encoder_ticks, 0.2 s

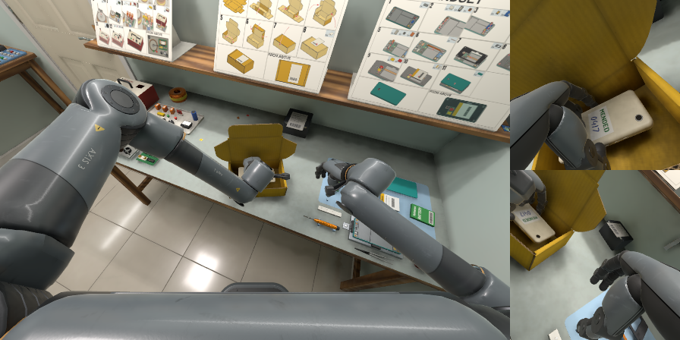R joints -7 54 -25 131 19 -64 39, 464 -240 911, 0 -2 -100, 99 16 -1, 57, tips 17 10 123, 27 84 125, 6 84 125, -16 83 121. L joints 88 26 -124 100 34 -64 136, 543 -2 841, 7 3 -100, -98 -19 -7, 37, tips 17 -16 110, 28 -94 124, 6 -44 75, -13 -40 67. Torso joints 725. Base. Head 0 54. Camera 124 0 1470, 58 0 -81, 0 -100 0
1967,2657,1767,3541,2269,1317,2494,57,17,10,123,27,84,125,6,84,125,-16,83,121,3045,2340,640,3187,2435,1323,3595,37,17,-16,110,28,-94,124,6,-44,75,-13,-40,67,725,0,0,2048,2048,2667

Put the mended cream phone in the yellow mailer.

1967,2659,1769,3544,2272,1316,2494,57,17,10,123,27,84,125,6,84,125,-16,83,121,3018,2313,622,3145,2415,1336,3613,21,17,-20,108,26,-81,125,6,-44,75,-13,-40,67,723,0,0,2048,2048,2667
